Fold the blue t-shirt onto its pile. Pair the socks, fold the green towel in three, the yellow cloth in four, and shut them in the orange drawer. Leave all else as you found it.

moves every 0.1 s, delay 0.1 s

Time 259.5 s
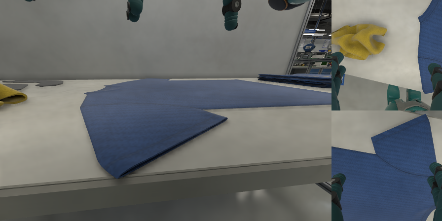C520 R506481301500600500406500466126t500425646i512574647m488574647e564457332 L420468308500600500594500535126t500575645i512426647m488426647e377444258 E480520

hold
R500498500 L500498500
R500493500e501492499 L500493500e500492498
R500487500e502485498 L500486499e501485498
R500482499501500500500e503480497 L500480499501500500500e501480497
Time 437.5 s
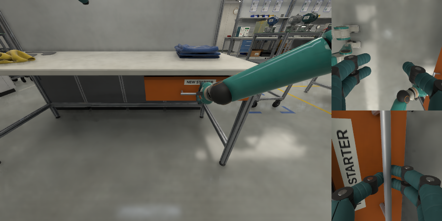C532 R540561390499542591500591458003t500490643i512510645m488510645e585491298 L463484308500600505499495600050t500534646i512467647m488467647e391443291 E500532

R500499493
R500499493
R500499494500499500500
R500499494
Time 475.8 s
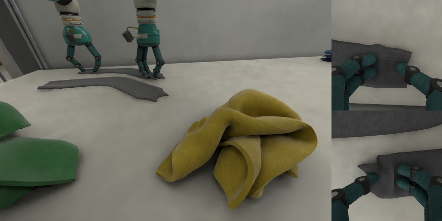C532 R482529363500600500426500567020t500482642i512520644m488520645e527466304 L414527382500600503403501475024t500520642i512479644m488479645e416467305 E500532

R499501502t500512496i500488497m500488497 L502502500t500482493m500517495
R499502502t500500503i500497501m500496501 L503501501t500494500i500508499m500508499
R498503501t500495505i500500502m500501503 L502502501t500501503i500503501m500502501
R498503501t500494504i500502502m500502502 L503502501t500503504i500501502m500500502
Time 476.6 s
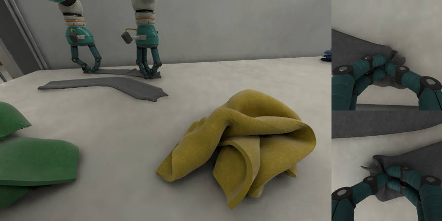C532 R481529365500600500426500567000t500492641i512509643m488509644e518466300 L416527382499600504403500475000t500507641i512491644m488491644e419467306 E500532

Rt500488505i500510504m500510503 Lt500505503i500498502
Rt500488505i500510504m500510503 Lt500505503i500497502m500498501
Rt500488504i500510503e496503498
Rt500489503i500510503m500508502
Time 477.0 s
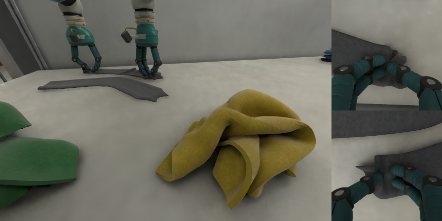C532 R481529365500600500426500567013t500485645i512514646m488516646e517465300 L416527382499600504403500475001t500509643i512491645m488490645e419467306 E500532

Rt500490503 Lm500499501
Rt500491503i500509503m500506502 Lt500505502
Rt500493502
Rt500501500i500501501m500499500
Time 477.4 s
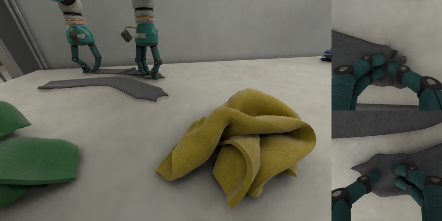C532 R481528365500600500426500567023t500479646i512518647m488520647e516465299 L416527382499600504403500475002t500510643i512490645m488490646e419467306 E500532

Rt500507498i500496499m500495499
Rt500511497i500493498m500492498 Lt500503502
R500507500t500518492i500487495m500486495 Lt500500501i500501500m500502499
R500505500t500525487i500481492m500480492 L500505500t500498500i500502500m500504499
R500503500t500522487i500482492m500482492 L500504500
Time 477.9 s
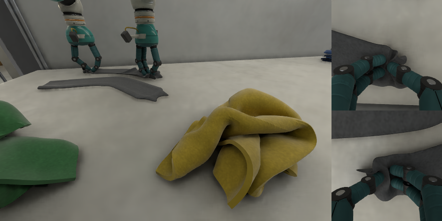C532 R481529365500600500426500567000t500493641i512508643m488509643e516466299 L416527382499600504403500475001t500509643i512491645m488491645e418467306 E500532

Rt500518490i500484494 Lt500497500i500503499m500503499
R501502500t500519489i500484493m500484493 L500503500t500489495i500509496m500509496
R501503500i500483493 Lt500479488i500517491m500517491
Rt500519488i500483492 Lt500477486i500520490m500520490
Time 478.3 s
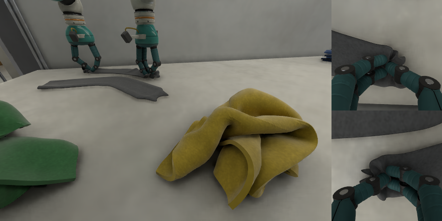C532 R481529365500600500426500567000t500495641i512507643m488507643e515465298 L416527382499600504403500475000t500506642i512493645m488494645e418466306 E500532

R500504500t500520488m500484492 L500503500
Ri500483492m500483492
R500503500 L500504500t500478486i500519490m500518490
hold
